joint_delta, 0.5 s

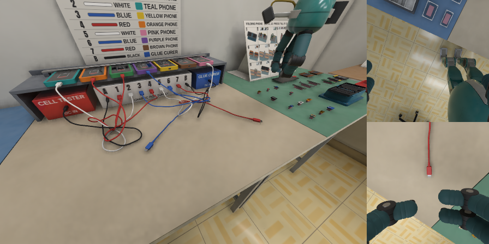R joints 29 133 -53 134 109 -47 85, 212 -460 153, 0 0 -100, 37 -93 0, 22, tips 0 -20 130, 12 19 131, -12 19 131. L joints -4 145 30 86 -36 100 -70, 346 330 490, 0 0 -100, 0 -100 0, 126, tips 0 75 145, 12 -74 147, -12 -74 147. Torso joints 488. Base. Head -46 39. Camera 168 -62 257, 54 -56 -63, -72 -70 0

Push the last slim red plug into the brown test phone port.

R424404486485343557607501t500500500i500500500m500500500 L501499500500500500500500 E501500
